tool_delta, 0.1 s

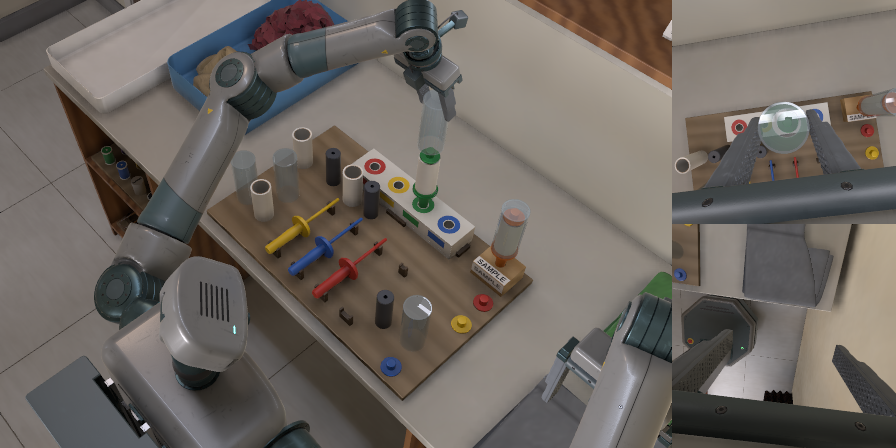R 341 984 403, 0 100 0, 68 0 -74, 128. L 199 1074 1112, 25 94 23, 68 0 -74, 57. Base. Camera 1461, 0 80 60, 100 0 0

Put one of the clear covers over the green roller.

R500500500500500500500 L497501510500500500497 B500500500
